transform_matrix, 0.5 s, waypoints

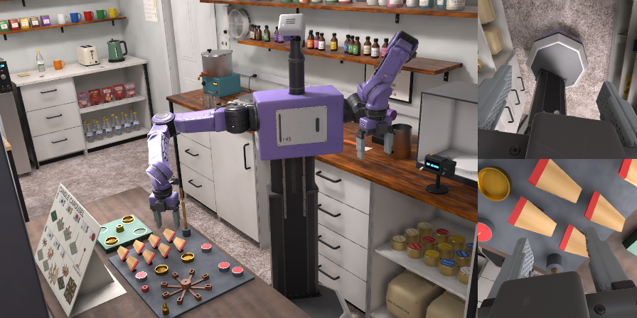R 341 -537 118, -4 2 -100, -29 -96 -1, 58. L 424 183 357, 0 0 -100, 25 -97 0, 94. Base. Camera 1908 -370 987, -92 6 -38, 9 99 -7
right matrix: 0.957 -0.288 -0.037 0.341 -0.287 -0.958 0.021 -0.537 -0.041 -0.010 -0.999 0.118; gripper: 0.058
left matrix: 0.969 0.249 -0.003 0.424 0.249 -0.969 0.000 0.183 -0.002 -0.001 -1.000 0.357; gripper: 0.094
base: 0.000 0.000 0.000

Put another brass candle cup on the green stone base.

right matrix: 0.980 -0.201 -0.004 0.416 -0.201 -0.980 0.000 -0.477 -0.004 0.001 -1.000 0.094
left matrix: 0.969 0.249 -0.003 0.424 0.249 -0.969 0.000 0.183 -0.003 -0.001 -1.000 0.357
